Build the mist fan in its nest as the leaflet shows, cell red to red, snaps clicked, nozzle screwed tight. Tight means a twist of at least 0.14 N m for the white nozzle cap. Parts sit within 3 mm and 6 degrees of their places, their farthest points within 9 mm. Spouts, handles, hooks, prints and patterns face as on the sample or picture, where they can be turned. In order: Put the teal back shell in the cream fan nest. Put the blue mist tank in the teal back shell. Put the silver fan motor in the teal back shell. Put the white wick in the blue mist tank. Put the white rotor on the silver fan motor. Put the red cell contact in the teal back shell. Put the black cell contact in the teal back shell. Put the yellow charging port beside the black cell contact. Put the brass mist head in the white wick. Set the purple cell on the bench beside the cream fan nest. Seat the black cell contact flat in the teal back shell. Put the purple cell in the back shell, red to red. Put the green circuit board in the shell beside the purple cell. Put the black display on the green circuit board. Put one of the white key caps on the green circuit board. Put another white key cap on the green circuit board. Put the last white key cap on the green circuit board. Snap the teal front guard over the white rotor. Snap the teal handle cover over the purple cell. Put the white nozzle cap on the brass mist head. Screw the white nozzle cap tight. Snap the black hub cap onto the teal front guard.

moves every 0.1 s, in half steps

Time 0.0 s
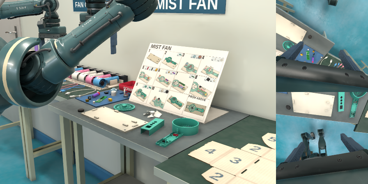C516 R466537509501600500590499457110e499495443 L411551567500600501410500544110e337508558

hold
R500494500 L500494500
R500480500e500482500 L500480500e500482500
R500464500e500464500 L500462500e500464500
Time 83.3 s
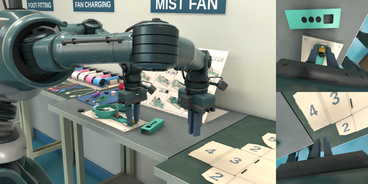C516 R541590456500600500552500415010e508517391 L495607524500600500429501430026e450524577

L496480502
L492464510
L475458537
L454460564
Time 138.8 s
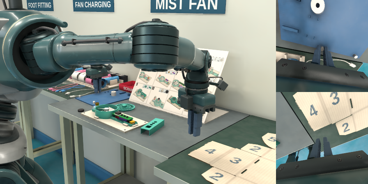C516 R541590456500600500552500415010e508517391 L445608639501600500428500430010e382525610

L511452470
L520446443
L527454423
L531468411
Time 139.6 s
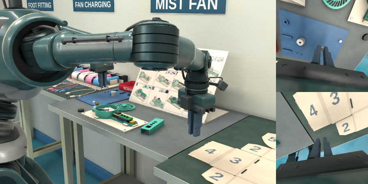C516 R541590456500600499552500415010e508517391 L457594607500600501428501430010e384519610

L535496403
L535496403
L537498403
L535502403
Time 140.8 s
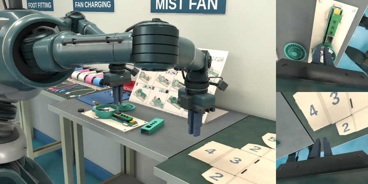C516 R541590456500600499552500415010e508517391 L480596544500600501429501430010e431516595

L522522439e551512462
L513520466e529508477
L505514484e514502488
Le504502496
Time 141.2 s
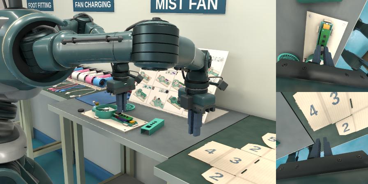C516 R541590456500600500552500415010e508517391 L483600535500600500429501430010e439518589

hold
hold
hold
hold
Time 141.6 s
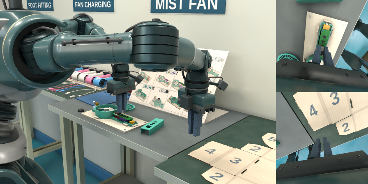C516 R541590456500600500552500415010e508517391 L483600535501600500428501430010e439518589

L500506500
L500510500
L500512500
L500512502
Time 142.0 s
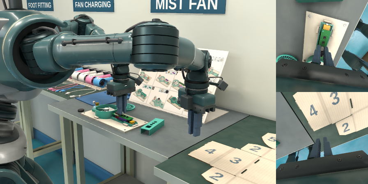C516 R541590456500600500552500415010e508517391 L483602535501600500428501430010e439519589

L498516502
L496518502
L496518502
hold
hold
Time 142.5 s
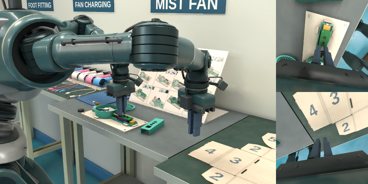C516 R541590456500600500552500415010e508517391 L483603535501600500428501430010e439520589

L496510502
L498504502500500502509
L498502502
hold
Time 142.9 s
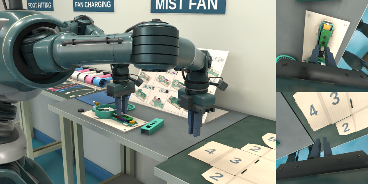C516 R541590456500600500552500415010e508518391 L483603535501600500428501430019e439520589

L500498500
hold
hold
L500496500
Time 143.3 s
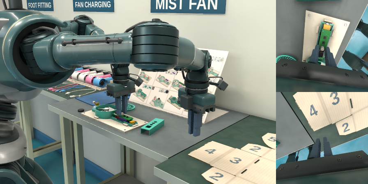C516 R541590456500600500552500415010e508517391 L483603535501600500428500430019e439520589

L496486504
L490476512
L475474537
L458476561500500500503
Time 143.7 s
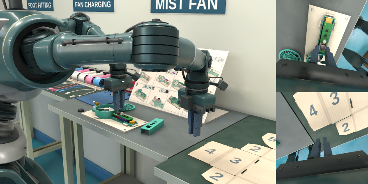C516 R541590456500600500552500415010e508517391 L479598541501600500428501430019e435518593

L447484580
L443488586e412486549
L439494586
L441496586
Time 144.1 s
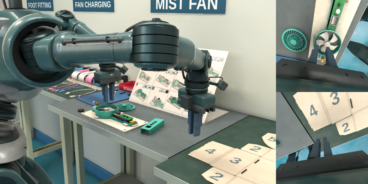C516 R541590456500600500552500415010e508517391 L468595556501600500428501430022e415515604

L439498588
L441498588
L439500586
L441500588e396508507
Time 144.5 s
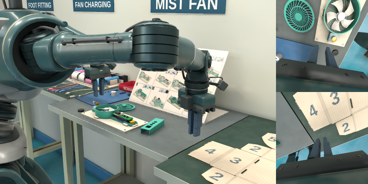C516 R541590456500600500552500415010e508517391 L453595578501600500428501430022e391517609

L441502588e404510499
L441502586e410516493
L441504586
L439508588
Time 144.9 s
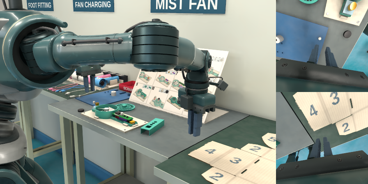C516 R541590456500600500552500415010e508518391 L441596597501600500428500430022e371521608

L441512588
L441516586
L445524580
L450532572
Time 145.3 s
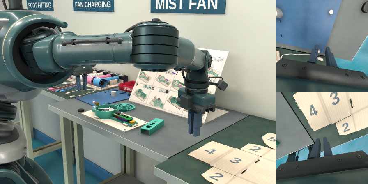C516 R541590456500600500552500415010e508518391 L428600615501600500428500430022e357526604

L466534551
L483530527
L494518510
hold
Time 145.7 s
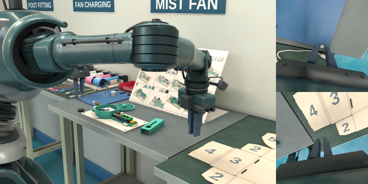C516 R541590456500600500552500415010e508518391 L425605620500600500428500430022e355527603

hold
L500500498
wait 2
L500510500
L502518500
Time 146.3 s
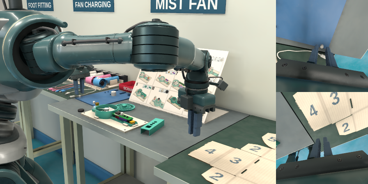C516 R541590456500600500552500415010e508518391 L425606620501600500428501430022e355527603

L502520500
L500516500
hold
hold
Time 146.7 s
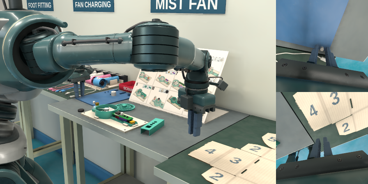C516 R541590456500600500552500415010e508518391 L425609620500600500428500430022e356527604

L500500500500500500485
hold
hold
hold
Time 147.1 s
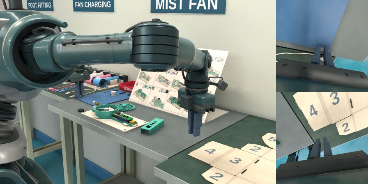C516 R541590456500600500552500415010e508518391 L425609620500600500428500430011e356527604

hold
hold
L502482498
L506462492
L521448469
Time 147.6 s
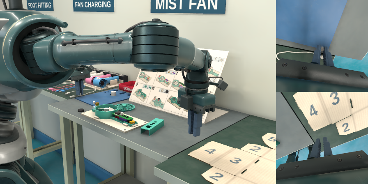C516 R541590456500600500552500415010e508518391 L425606619501600500428501430010e355527603

L538444445
L552454426
L559466416
L561478412
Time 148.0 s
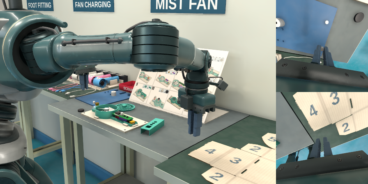C516 R541590456500600500552500415010e508518391 L435596605500600501428501430010e362524606

L563486410e577476519
L563492408e587474517
L565492408e598476511
L565496408e604482505
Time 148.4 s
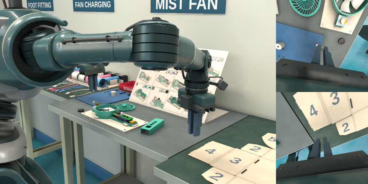C516 R541590456500600500552500415010e508517391 L447593587500600501428501430010e381519609

L563498412e606486496
L563500410e610488488
L563502410e607490480
L563502410
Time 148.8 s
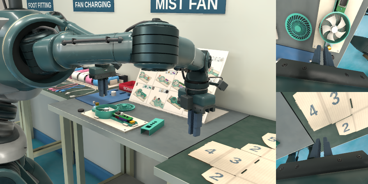C516 R541590456500600499552500415010e508517391 L463593565500600501428500430010e405516607

L563504410
L563506410
L563508410
L561512414
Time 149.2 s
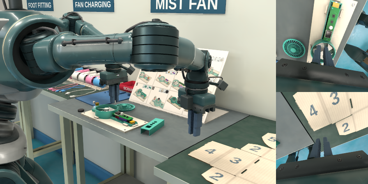C516 R541590456500600499552500415010e508518391 L477594545500600501428500430010e428517598

L555518420e582510439
L540522443
L525522465
L510516488
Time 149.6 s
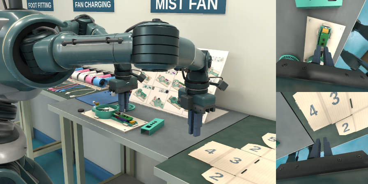C516 R541590456500600500552500415010e508517391 L486599532500600500428500430010e441520587

L502506498
L500500500
hold
L500500500
L500506502
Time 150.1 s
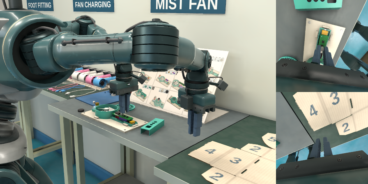C516 R541590456500600500552500415010e508517391 L486599532501600500428501430010e441521587

L500510502
L500510500
L500508500
L500508500
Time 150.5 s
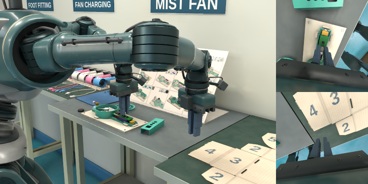C516 R541590456500600500552500415010e508517391 L486601532500600500428500430010e441522587

L500510500
L498514500
L496516502
L496518502
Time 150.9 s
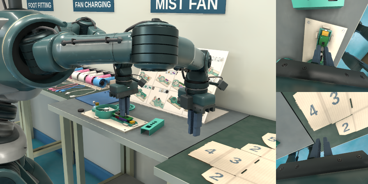C516 R541590456500600500552500415010e508517391 L486603532501600500428501430010e441522587

hold
hold
L498510502
L498502500500500502510
L500500500500500502508
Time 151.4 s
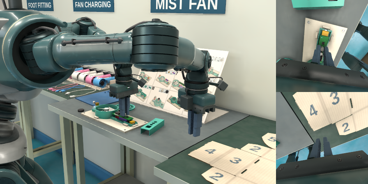C516 R541590456500600500552500415010e508518391 L486603532501600500428501430015e441523587

hold
L500498500
hold
hold
L500496502500498500504
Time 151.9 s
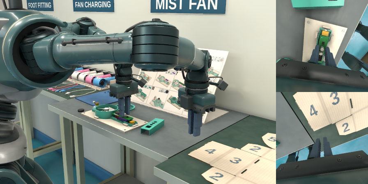C516 R541590456500600500552500415010e508517391 L486602532500600500428500430018e441523587

L496484506
L489472516500500500500
L471470543
L454476572
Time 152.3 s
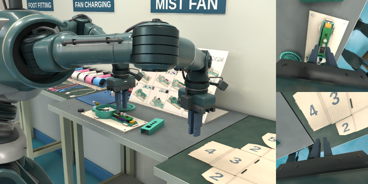C516 R541590456500600500552500415010e508517391 L482597539501600500429501430022e437520591

L445486588
L441492594e408488555
L439496594e402490549
L441498594e395496544
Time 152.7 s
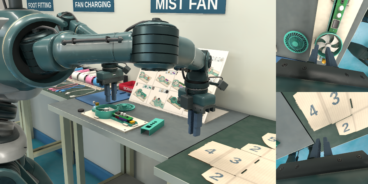C516 R541590456500600500552500415010e508517391 L469595559501600500429501430022e417517603

L439500594e395504534
L439502594e395506526
L441508594e399510517
L441514594e404512509
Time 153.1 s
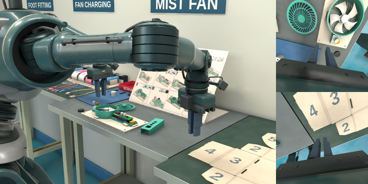C516 R541590456500600500552500415010e508517391 L458596577501600500429500430022e393518609

L445524588
L451534578
L466540553
L483536529
